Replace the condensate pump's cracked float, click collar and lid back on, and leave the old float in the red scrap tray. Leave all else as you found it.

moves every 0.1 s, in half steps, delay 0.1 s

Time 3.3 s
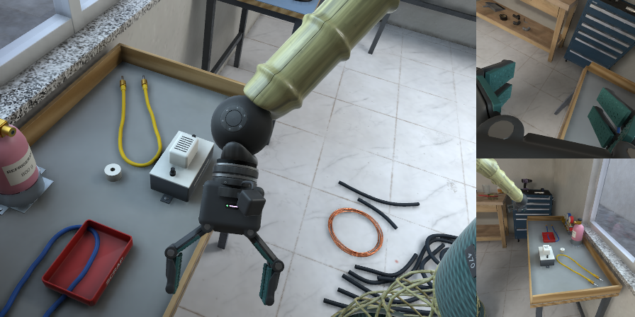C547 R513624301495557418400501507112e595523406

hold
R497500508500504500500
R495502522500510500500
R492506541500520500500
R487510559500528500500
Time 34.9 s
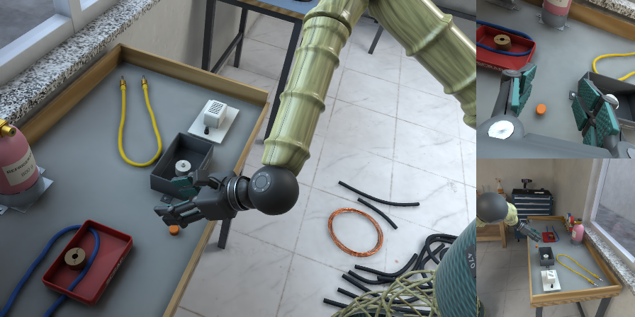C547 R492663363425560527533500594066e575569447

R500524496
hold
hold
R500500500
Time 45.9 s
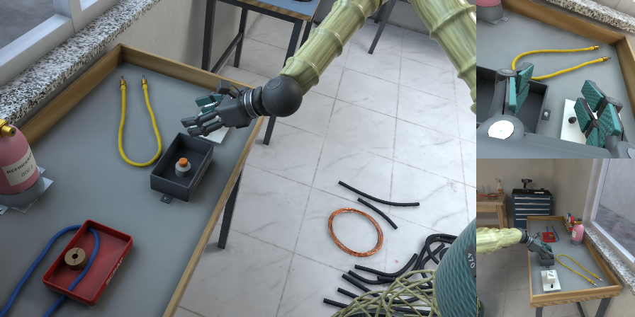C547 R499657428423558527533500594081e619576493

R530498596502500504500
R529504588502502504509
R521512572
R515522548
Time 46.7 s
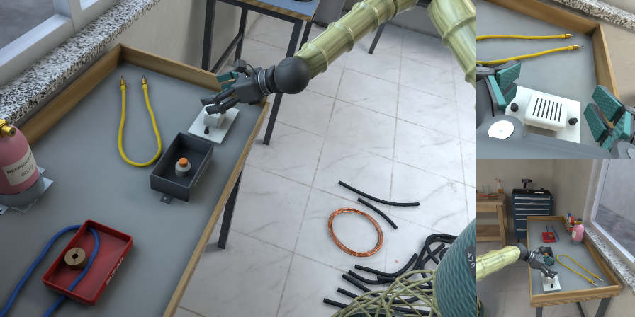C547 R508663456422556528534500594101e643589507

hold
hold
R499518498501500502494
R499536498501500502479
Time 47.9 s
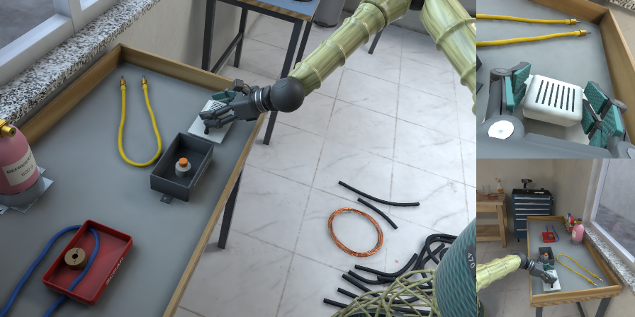C547 R508677456422556528534500594080e638594507

R500498500500500500460
R500500500500500500460
R499500498500500500460
R499500498500500500490
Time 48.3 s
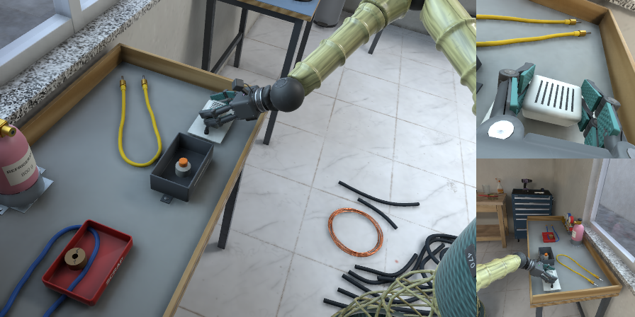C547 R508677456422556528534500594070e638594507

R499500498500500500490
R500500500500500500490
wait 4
R499480498
R499456498
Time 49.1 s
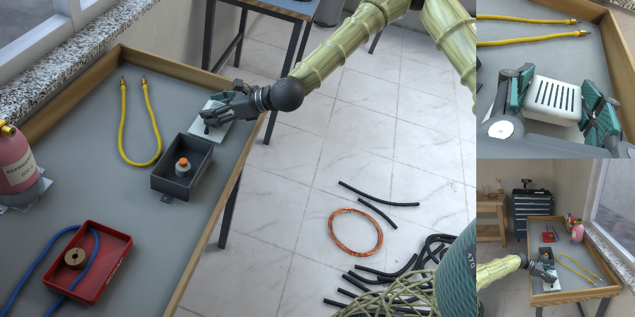C547 R508676456422556528534500594070e639594507

R499426494
R498408486
R487414462
R477436436
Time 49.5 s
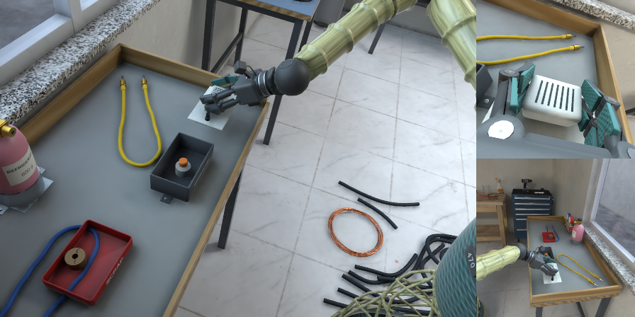C547 R507659452422556527533500594070e641586506

R468466416
R464486402
R465498398
R466500397500498500500
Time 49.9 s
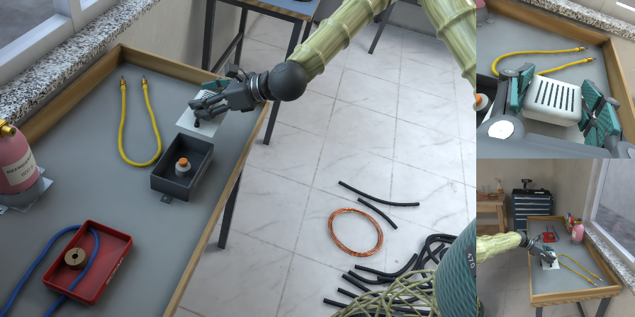C547 R501655435422556528534500594070e628579498

R467500399
R466500401
R469506413
R477516429
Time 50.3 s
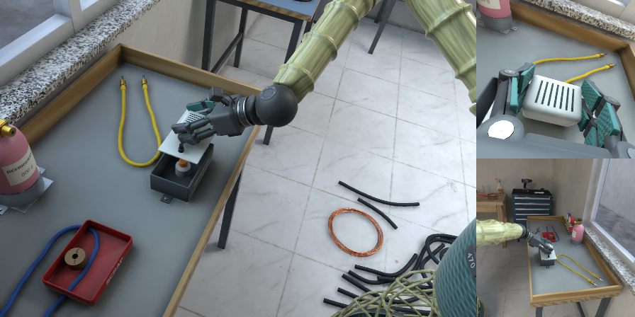C547 R493655414422556528533500594070e608572485

R487528457
R494532483
R500522496
hold
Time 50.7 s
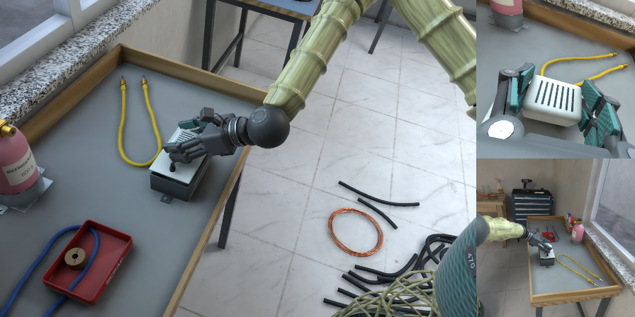C547 R490661406422556528533500594070e597574477

hold
R501498497
hold
R500504500
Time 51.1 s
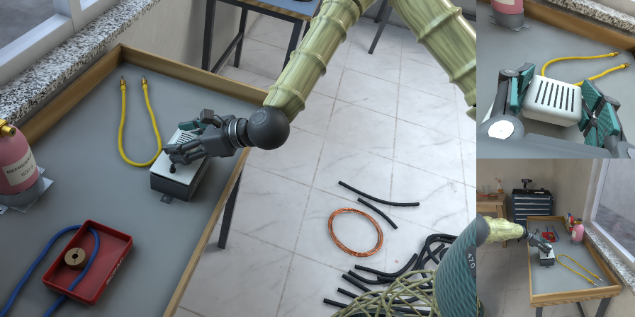C547 R490661406422556528533500594070e597574477

R502508499
R502508499
R500508500
hold
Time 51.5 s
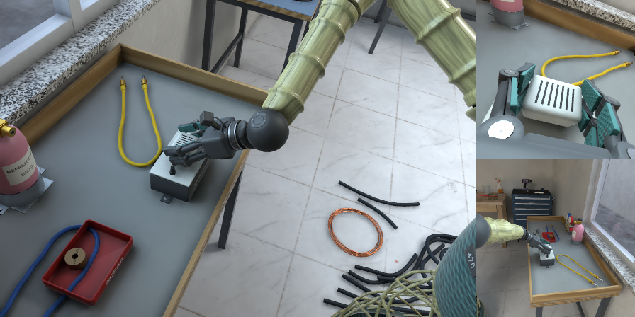C547 R490663406422556528533500594070e596575477

hold
hold
hold
R501502497
R501508497
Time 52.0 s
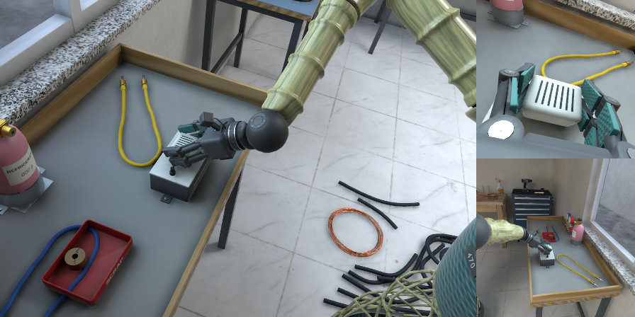C547 R490664406422556528533500594070e596575477

R502516499
R500524500
R500530500
R500532500
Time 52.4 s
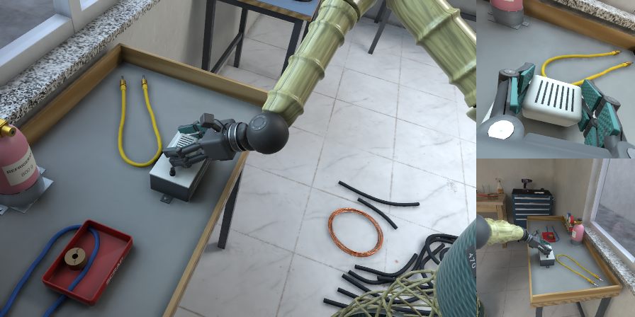C547 R490664406421555528533500594070e596576477

hold
hold
R500520500
R500512500
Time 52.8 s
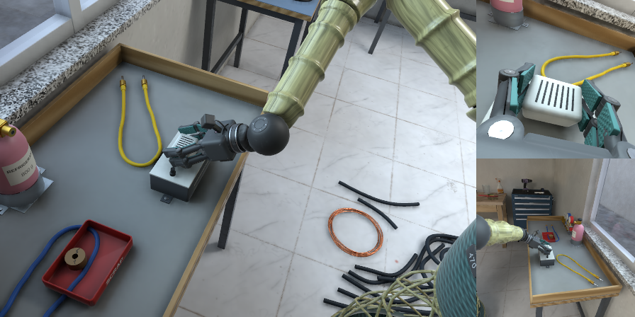C547 R490664406421554528533500594070e595577477

R500510500
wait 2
R499500498
R499494498
R499492498
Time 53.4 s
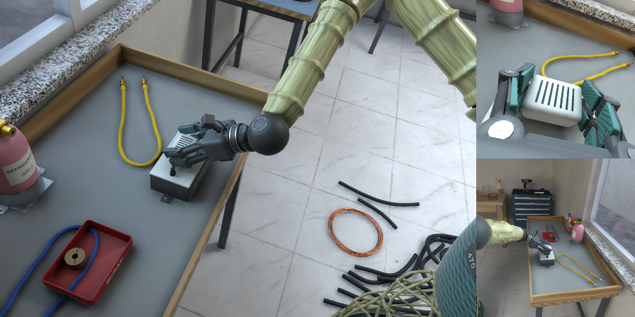C547 R490664406421554528533500594070e596576477

hold
hold
R499494498499500498511
hold
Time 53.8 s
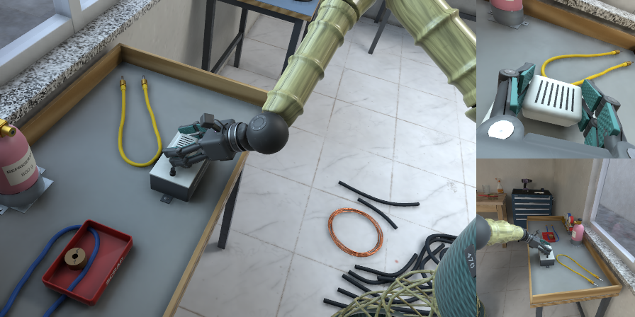C547 R490664406422555528533500594070e596576477

hold
hold
R500490500500500500504
R500468500
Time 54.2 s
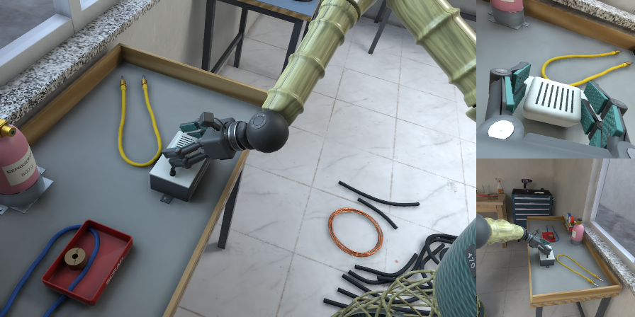C547 R490663406422556528533500594081e596575477

R507440497500500500517
R518418492
R535410486500500500514
R554416480
